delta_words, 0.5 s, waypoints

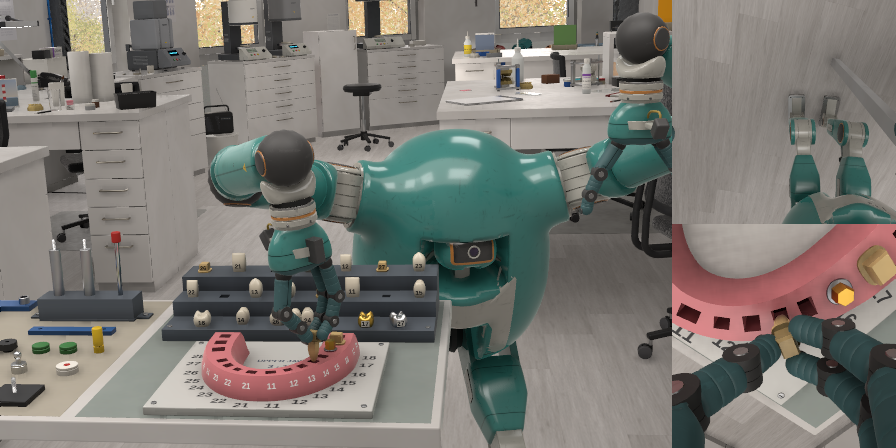R -51 421 1223, 10 99 4, 77 -10 63, 2, tips 0 -10 145, 12 11 147, -12 8 146. L 426 302 1382, 0 100 0, -100 0 -3, 126, tips 0 75 145, 12 -74 147, -12 -74 147. Base. Camera 510, -1 22 97, 100 4 0

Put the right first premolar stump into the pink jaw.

R left 1 down 29 cw 2 tipright 1 close 2t500505498i500493497m500499499 L right 0 B500500500
